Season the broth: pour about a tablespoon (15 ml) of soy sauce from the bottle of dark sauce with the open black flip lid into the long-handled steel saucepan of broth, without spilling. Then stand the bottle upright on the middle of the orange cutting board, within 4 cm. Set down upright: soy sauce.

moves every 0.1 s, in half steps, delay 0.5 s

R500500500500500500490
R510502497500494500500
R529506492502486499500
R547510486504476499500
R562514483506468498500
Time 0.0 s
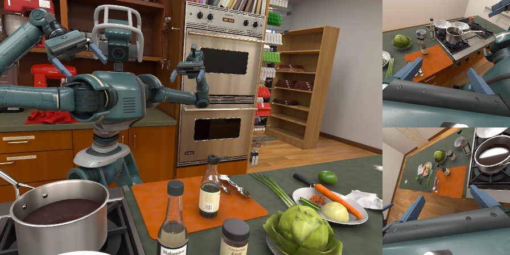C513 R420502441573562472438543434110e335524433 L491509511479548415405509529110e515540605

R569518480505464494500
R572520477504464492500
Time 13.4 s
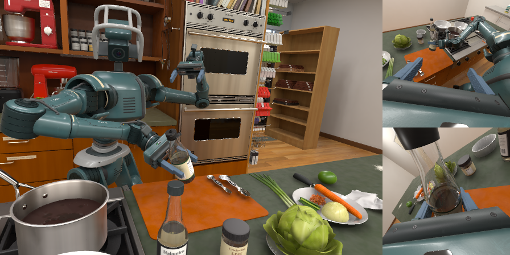C513 R501569417581532451441538429058e402533397 L491509511479549415405509529110e515539605

R516536518483500515500
R513540515
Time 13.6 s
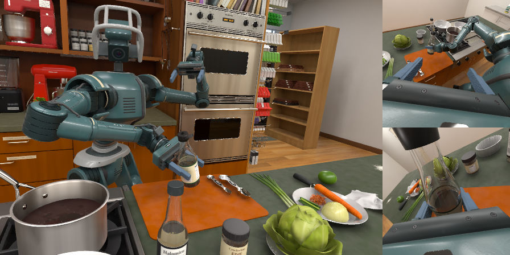C513 R506574422578534447438525425058e414534399 L491509511479549415405509529110e515539605

R507532510497500502500
R502522503
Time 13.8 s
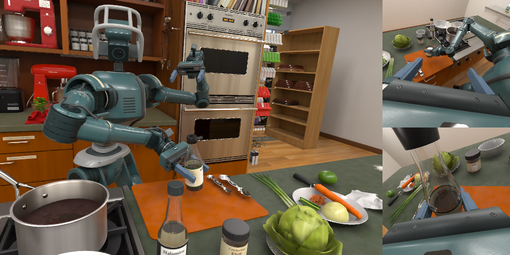C513 R509578425575534443437511423058e423535401 L491509511479549415405509529110e515539605

hold
hold
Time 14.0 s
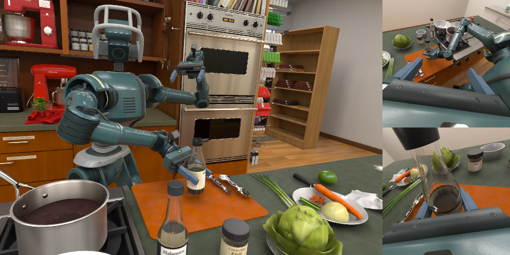C513 R511582427573535441437502423058e429536403 L491509511479549415405509529110e515539605

hold
R500500500500500500500
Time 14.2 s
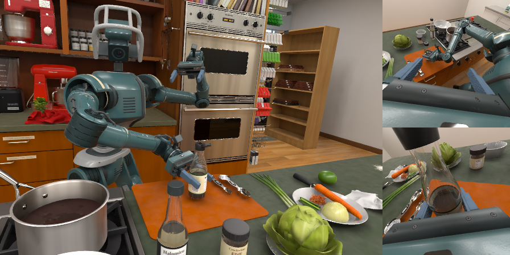C513 R512586428573534440437500423058e432539405 L491509511479549415405509529110e515539605

hold
hold
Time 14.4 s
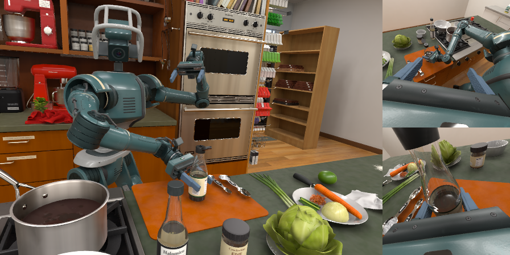C513 R512587428573534440437500423058e432539405 L491509512479549415405509529110e515539605

hold
R500500500500500500520
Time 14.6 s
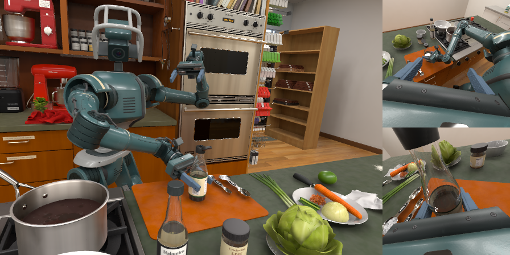C513 R512587428573534440437500423058e432539405 L491509512479548415405509529110e515539605

hold
hold
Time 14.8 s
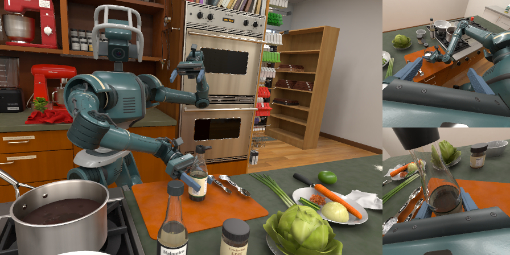C513 R512587428573534440437499423058e432539405 L491509512479548415405509529110e515539605

hold
R498500501500500500533
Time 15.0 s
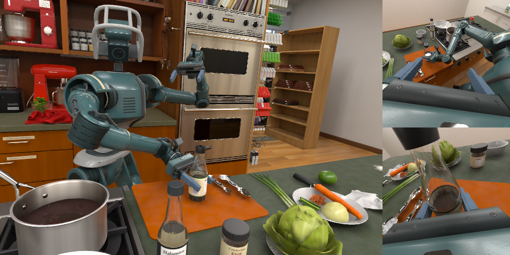C513 R512587428573534440437499423058e432539405 L491509512479549415405509529110e515539605

R485498511503498500500
R466496525504498502500
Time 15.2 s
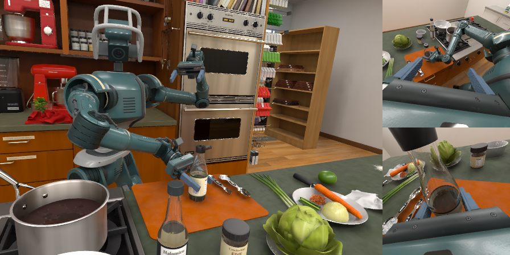C513 R512587428573534440437499423069e432539405 L491509511479549415405509529110e515539605

R448486538505498504500
R439474549507500507500
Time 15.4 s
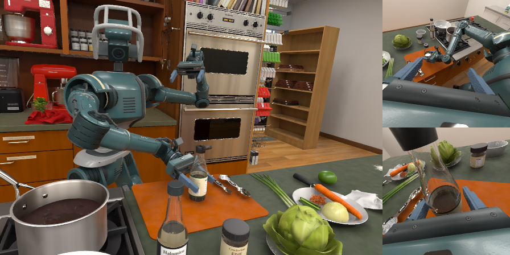C513 R512587428573534440437499423078e432539405 L491509511479549415405509529110e515539605

R434464552511500512500
R434458552512500516500
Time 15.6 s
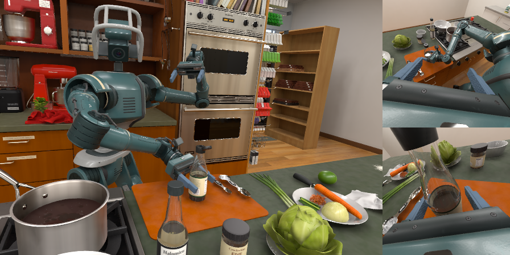C513 R511587429573534441437500422096e432539405 L491509511479548415405509529110e515539605

R444460545512500516500
R467472529508500511500
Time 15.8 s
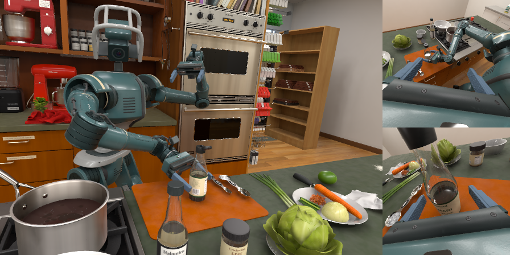C513 R506585433573537442438501422110e430539404 L491509511479549415405509529110e515539605

R488488511
R498498501501500502500
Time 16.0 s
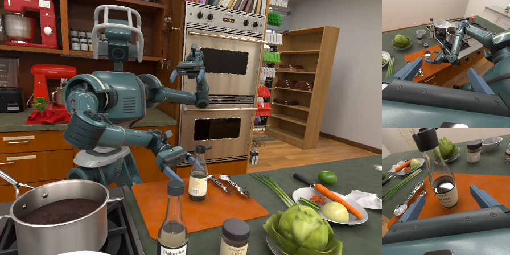C513 R499582439571542444438501422110e430538404 L491509511479548415405509529110e515539605

hold
hold
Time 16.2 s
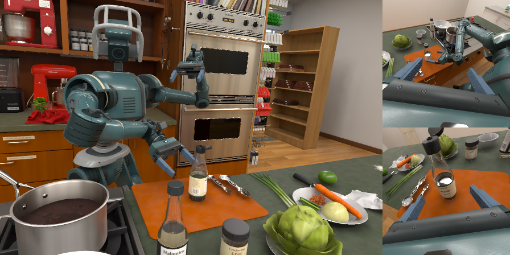C513 R493577444569548446438501422110e431537404 L491509512479548415405509529110e515539605

hold
hold
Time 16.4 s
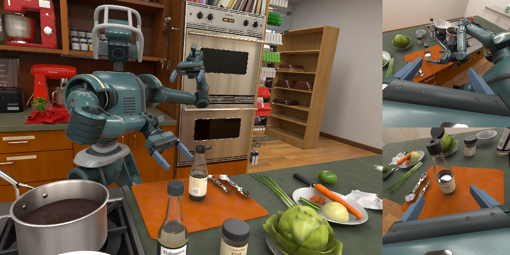C513 R491576445568550446438501422110e431536404 L491509512479548415405509529110e515539605

hold
hold
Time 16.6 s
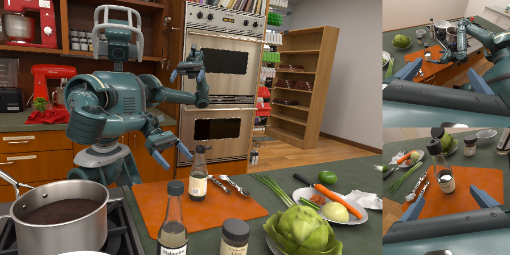C513 R491576445568551447438501422110e431536404 L491509511479549415405509529110e515539605

hold
hold
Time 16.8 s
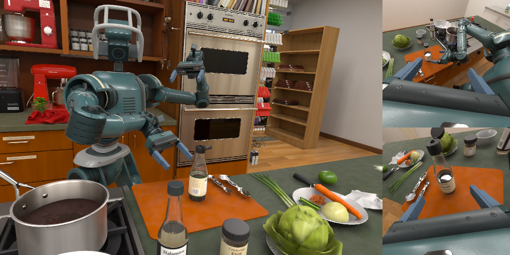C513 R491576445568551447438501422110e431536404 L491509512479548415405509529110e515539605

hold
hold
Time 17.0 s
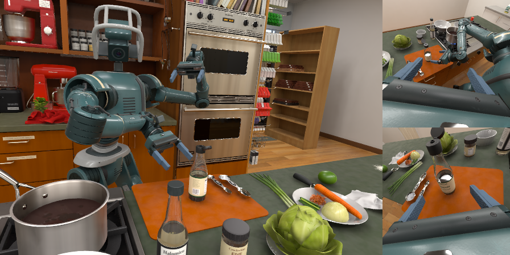C513 R491576445568551447438501422110e431536404 L491509511479549415405509529110e515539605

hold
hold
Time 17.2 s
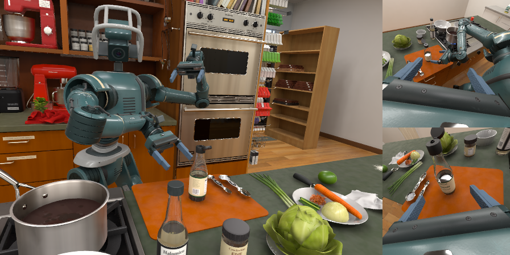C513 R491576445568551447438501422110e431536404 L491509512479548415405509529110e515539605

hold
hold
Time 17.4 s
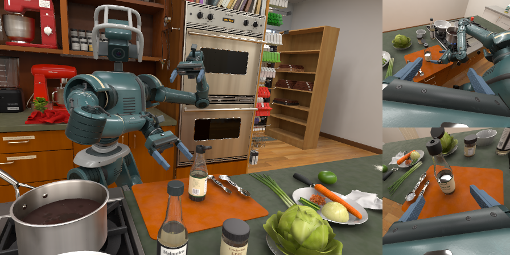C513 R491576445568551447438501422110e431536404 L491509512479549415405509529110e515539605

hold
hold
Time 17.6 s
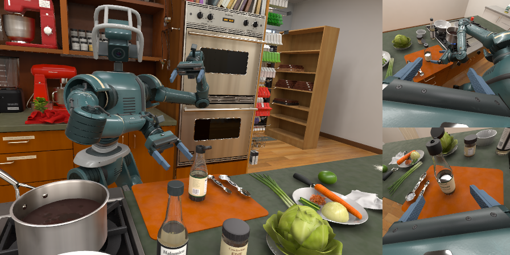C513 R491576445568551447438501422110e431536404 L491509512479549415405509529110e515539605

hold
hold
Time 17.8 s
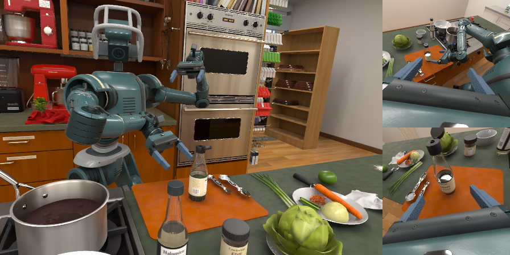C513 R491576445568551447438501422110e431536404 L491509512479549415405509529110e515539605

hold
hold
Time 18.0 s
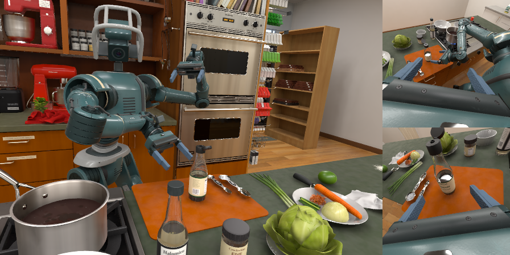C513 R491576445568551447438501422110e431536404 L491509512479549415405509529110e515539605

done
